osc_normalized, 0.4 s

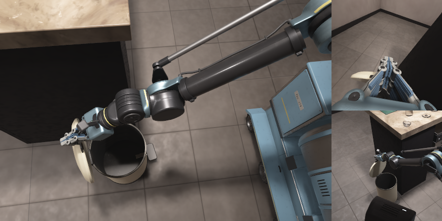R 135 1106 628, -16 81 -56, 98 20 0, 0. Camera -91 874 1427, 35 -10 -93, -13 -99 6

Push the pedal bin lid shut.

[0.065, -0.344, -0.092, 0.000, 0.000, 0.000, 1.00]
